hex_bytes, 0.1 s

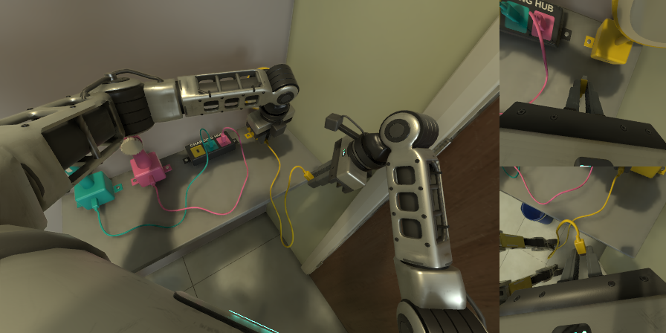R 153 414 283, -45 87 17, 35 0 94, 15. L 42 439 445, -9 96 26, 85 -6 53, 11. Base. Camera 513, 0 79 61, 100 0 0

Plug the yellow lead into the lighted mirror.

800800800800800800FFF84282483F82A7DB827FF8800800800
